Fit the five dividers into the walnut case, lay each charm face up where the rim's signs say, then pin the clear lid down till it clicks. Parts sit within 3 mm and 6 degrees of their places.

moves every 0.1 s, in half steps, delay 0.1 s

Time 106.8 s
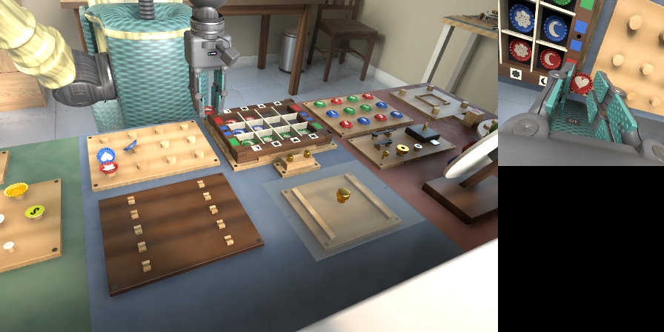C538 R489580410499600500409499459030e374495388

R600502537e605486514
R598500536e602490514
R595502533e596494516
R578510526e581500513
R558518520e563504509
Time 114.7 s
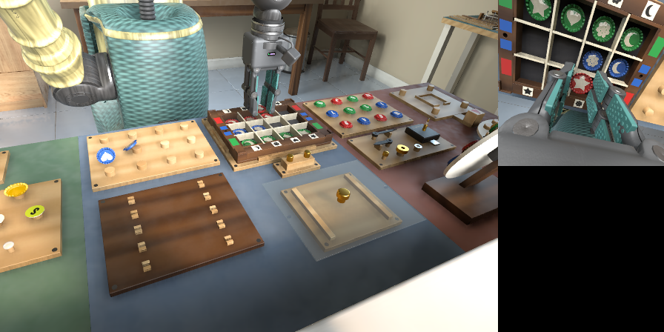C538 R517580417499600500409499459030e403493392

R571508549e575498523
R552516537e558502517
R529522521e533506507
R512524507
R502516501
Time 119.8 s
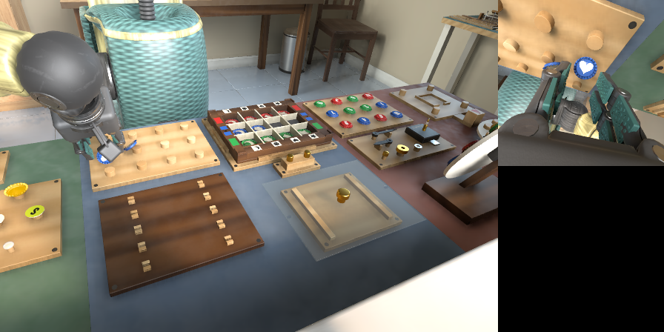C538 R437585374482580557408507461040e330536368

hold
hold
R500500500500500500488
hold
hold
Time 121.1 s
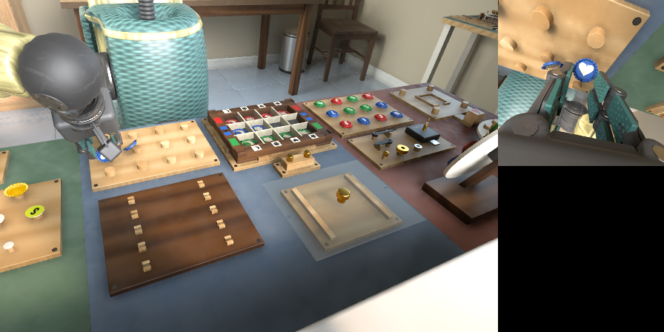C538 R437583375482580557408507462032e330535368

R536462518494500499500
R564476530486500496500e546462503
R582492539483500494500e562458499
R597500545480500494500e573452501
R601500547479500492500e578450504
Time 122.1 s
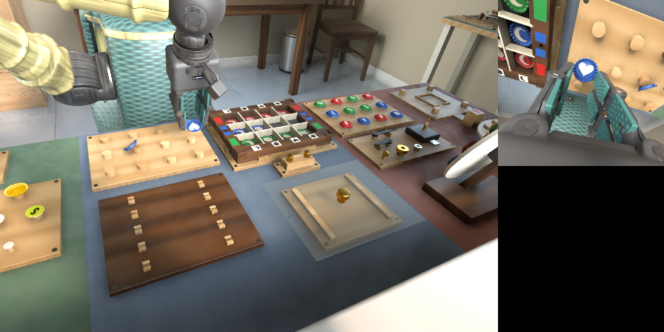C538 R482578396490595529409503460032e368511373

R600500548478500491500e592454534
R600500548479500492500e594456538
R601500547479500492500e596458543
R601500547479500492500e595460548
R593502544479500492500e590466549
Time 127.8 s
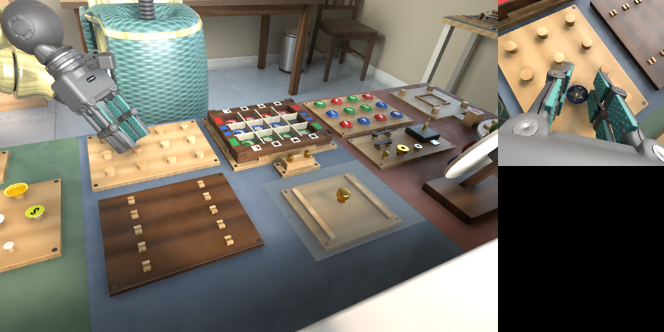C538 R448586382560578483462509408032e293551388

hold
hold
R502482501
R504466500
R519460507501500503500
R539464513502500508500e551444480
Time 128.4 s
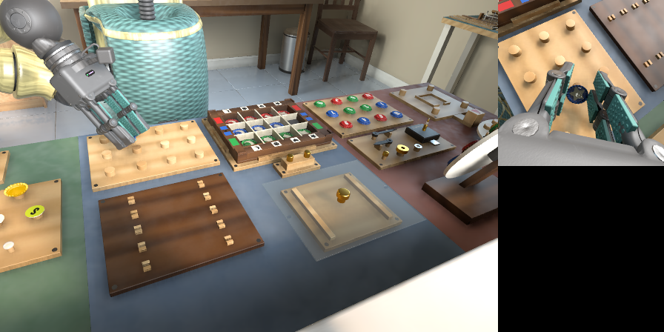C538 R448582382560578483462509408032e296547389

R566478523503500514500e590424462
R588492529505498518500e618408456
R599500534506498520500e635400462
R601502535506498520500e640404472
R603502536504500519500e648414479
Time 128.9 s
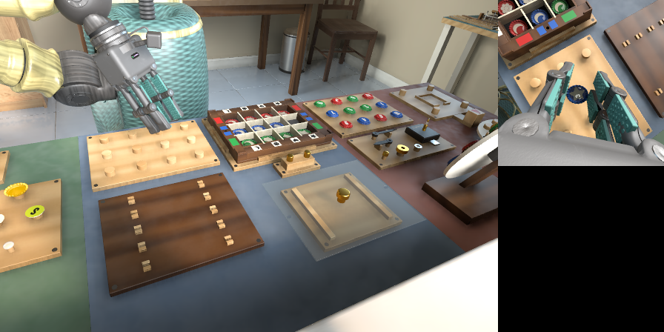C538 R469578389547587487461507408032e327522379

R605500535506500520500e651424486
R605500535506498520500e654436492
R605500535506498520500e653448497
R604502537506500520500e653458501
R604500537506500520500e651468508
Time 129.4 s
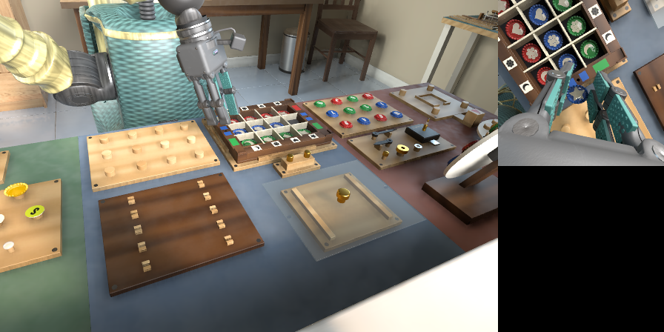C538 R497578399528596492461504408032e369506377

R605500535504498519500e651478512
R605502535504498519500e649488515
R604502534506498520500e645496520
R603500536506500520500e642504526
R585510530504500517500e618510522
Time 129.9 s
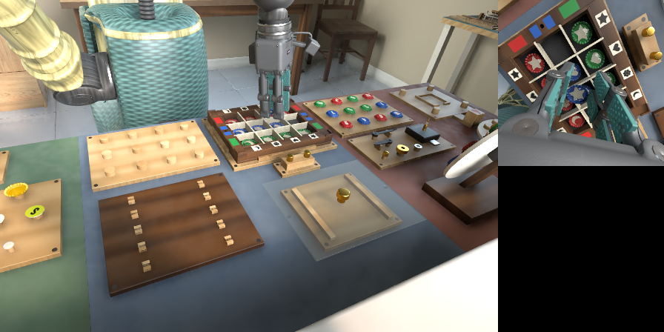C538 R526578408508600498462501408032e409503382

R564522522501500513500e591514517
R537530512503500507500
R516530505
R502518501
hold
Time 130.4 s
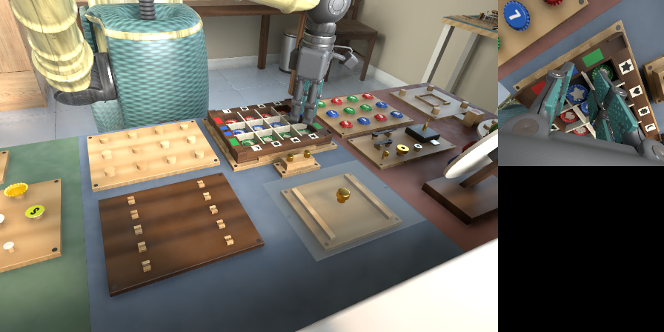C538 R538584412500600500461500408032e423506384

hold
hold
R500500500500500500526
hold
hold
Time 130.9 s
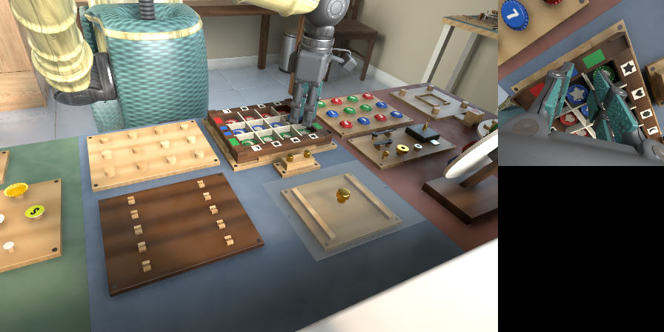C538 R538585413500600500461500408046e423506384

hold
hold
hold
R501484498
R501470494
R503462476500508500500
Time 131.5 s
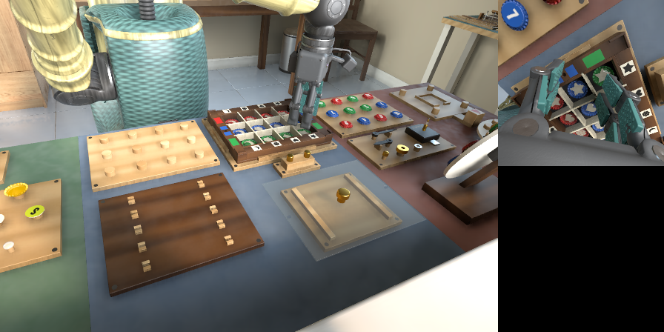C538 R538583412500600500461500408058e423505385

R506466452500520500500e492496502
R509478425500530500500e494502494
R511494408499536502476e499506490
R513500397500540500500e502510489
R513502397498540499500e505512492
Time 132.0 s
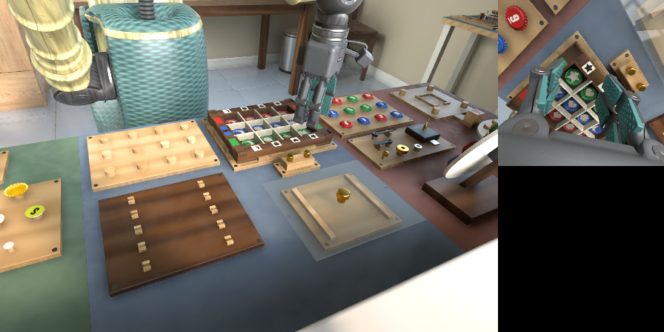C538 R540577394499600500441500420046e422506383

R512500394498540499500e510512492
R512500394497542501500e514514492
R514500395499542502500e520516491
R514502398498540499500e522518491
R513502404498532499500e521520489
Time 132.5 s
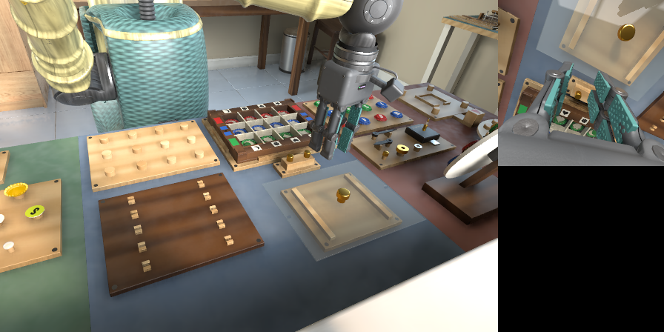C538 R544577366499600501414500448034e426510380

R509500418498522499500e521522489
R508500439498512499500
R505500465
R504500486
hold
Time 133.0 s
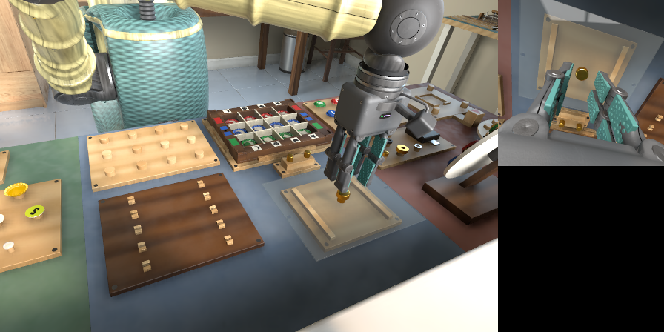C538 R546577349500600501408501461034e429514378

hold
R499500502
R499502502
R500512500
R500524500499498502500
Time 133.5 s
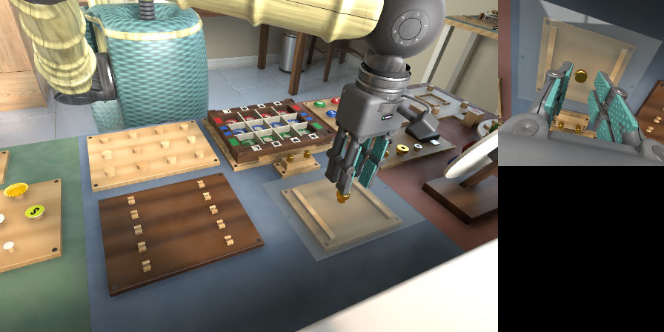C538 R546577349500600500408500461034e429515378

R500534500
R499536502
R499532502e497512486
R500522500e497510489
R500512500
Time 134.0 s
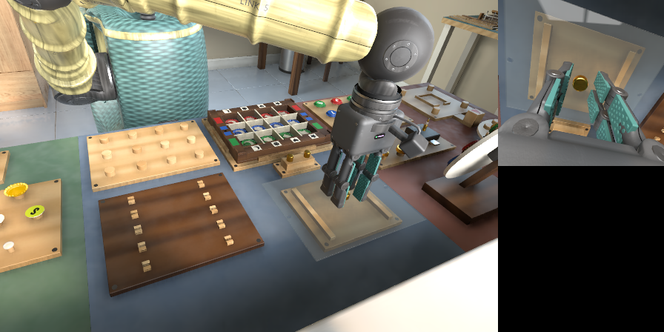C538 R546586349499600500408499460034e429517376

hold
hold
R502500501500500500466
R502500501
hold
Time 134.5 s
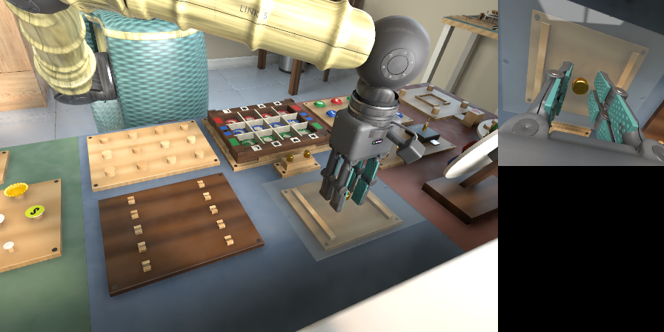C538 R546587349500600500408499460024e430517376

hold
hold
hold
R499482502
R496466507
R488454526
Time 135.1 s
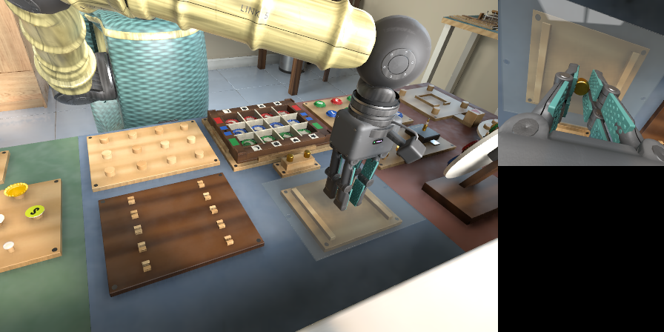C538 R546585349499600500408499460018e429516377

R478454546e470468517
R464468572e456462517
R455486590e448458519
R453496601e448458522
R452498602e452460524
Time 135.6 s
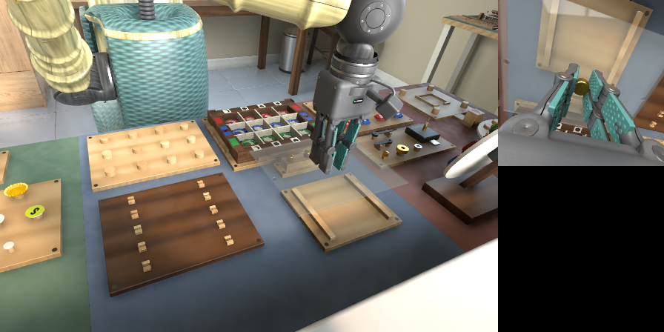C538 R537577367500600499408499460018e418505383

R452498602e452462527
R451496601e456464529
R451498601e458466530
R452498600e460468529
R459500588
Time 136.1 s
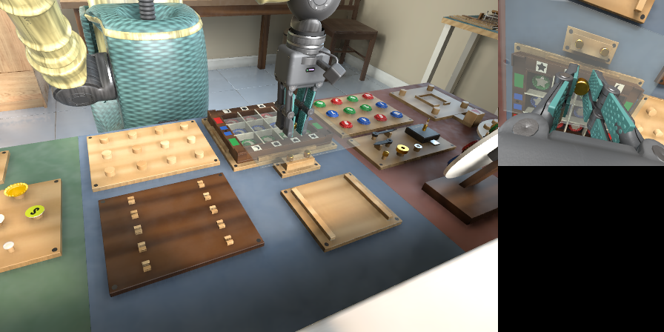C538 R524577394500600499408499460018e406495391

R466502573
R478512546504500500500
R491518522
hold
R501504503
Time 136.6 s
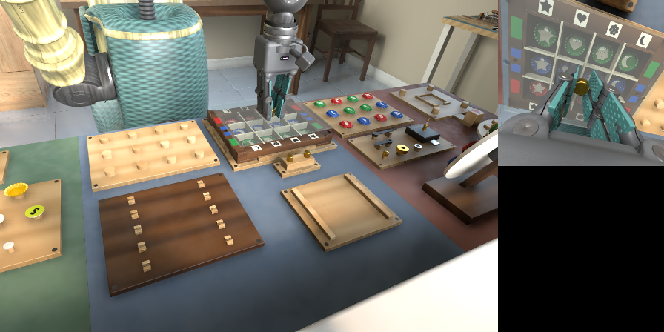C538 R518580407500600501408500460018e403492394

hold
hold
R497504501497500501500
R494508501
R496508502
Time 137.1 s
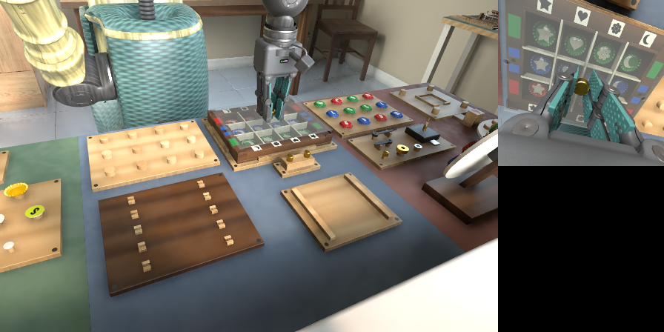C538 R517581408499600500408499460018e403491395

R500506500e500504493
R500506500
R500506500
R502504501
R502504501
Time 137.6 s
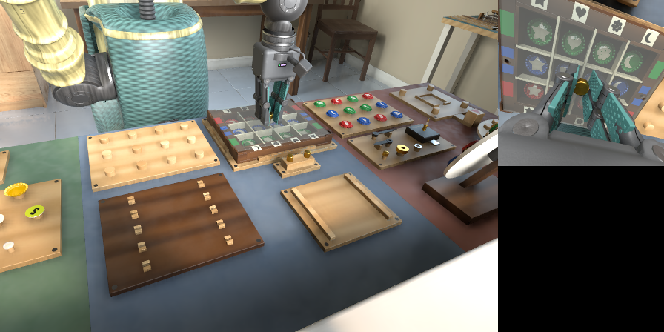C538 R517583408499600499408499460018e403492394

hold
hold
R502502501
R503498499501498498500
R504498500
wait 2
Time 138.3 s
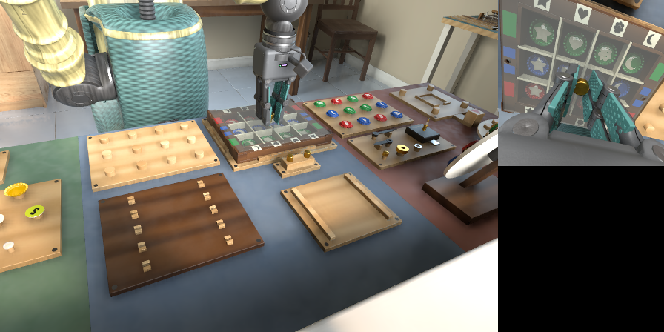C538 R518583408500600500409499459018e403492394

hold
R500500500
R500502500
hold
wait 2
R499500502499500502516
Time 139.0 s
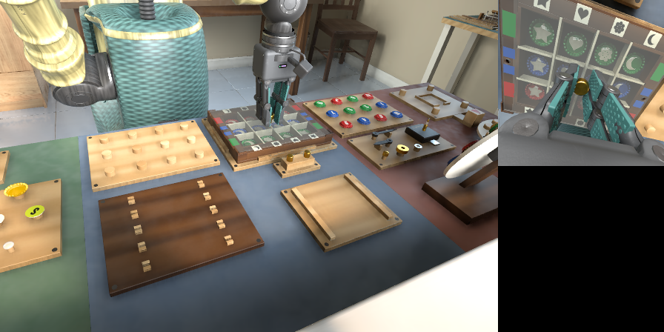C538 R518583408500600500409500459018e403492394

hold
hold
R500502500500500500500
hold
R500500500
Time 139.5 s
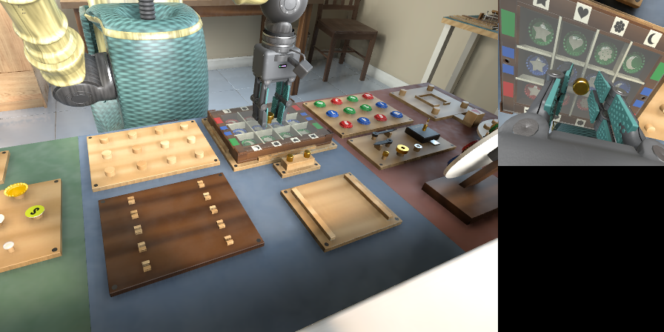C538 R518584408500600499409499459034e404492394

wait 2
R501488498
R503474495
R512470484e499502497
R520474468500500500492e509510489
R533486447e521518482
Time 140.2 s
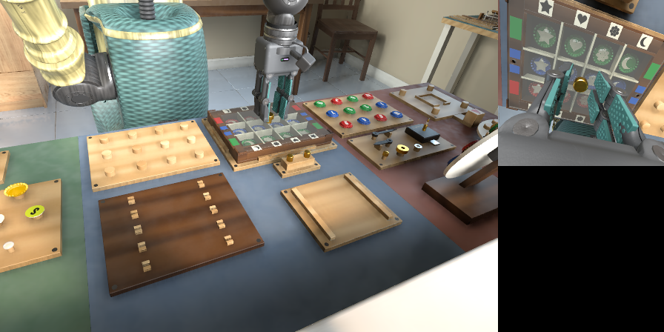C538 R519579405500600499409499459034e404493393

R543496432e534524476
R551502423e540528473
R549502422e542530474
R543500432501500498500
R536502442
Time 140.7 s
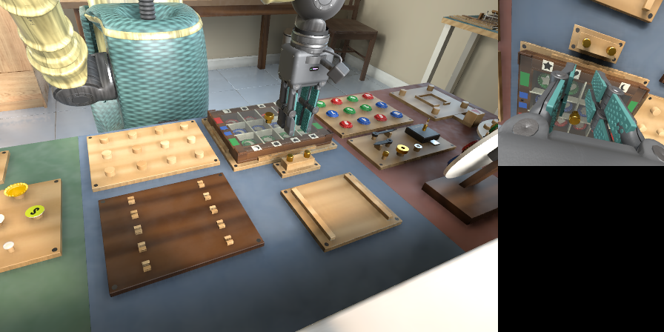C538 R531577387499600500409500459026e414500387

R524504461
R513506480
R504506493
hold
hold
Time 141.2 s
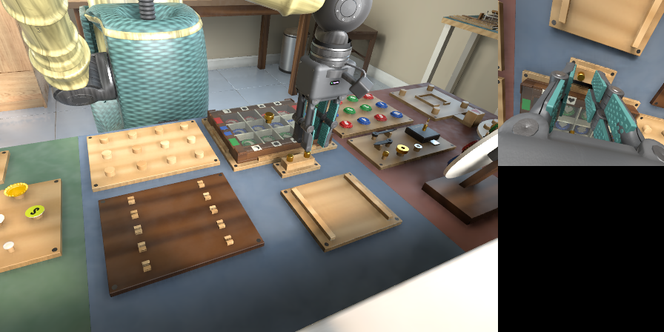C538 R535579379500600501409500459026e417502385

hold
hold
R500508500
R499518502
R499526502e503508492
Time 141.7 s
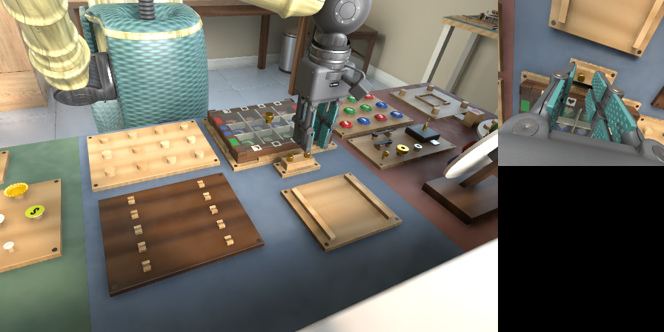C538 R535581379500600500409500459026e417502385

R499528502e503508492
R500524500e503506495
R500516500497500501500e504504498
R500508500
R500502500500500500500
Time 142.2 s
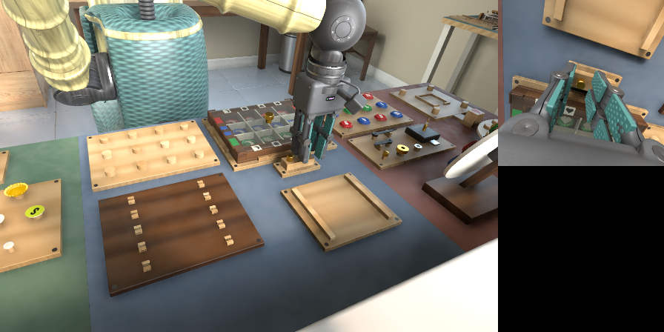C538 R535586379500600499409499459026e418504384

hold
R500500500500500500474
hold
hold
hold
